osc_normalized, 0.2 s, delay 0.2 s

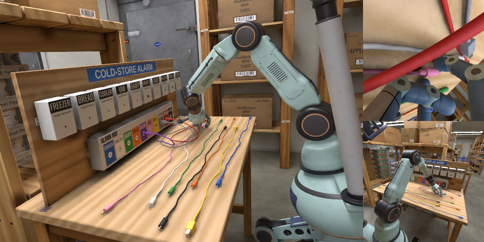R 463 -240 6, 1 -62 -78, 2 -78 62, 34, tips 0 28 103, 19 13 147, -19 12 146. Base. Camera 103 909 371, 37 -89 -26, -93 -36 -8

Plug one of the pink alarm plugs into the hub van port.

[0.000, 0.000, 0.000, 0.000, 0.000, 0.000, 0.92, 0.000, 0.000, 0.000, -0.028, -0.013, -0.015, 0.049, -0.024, -0.045, 0.000, 0.000, 0.000]
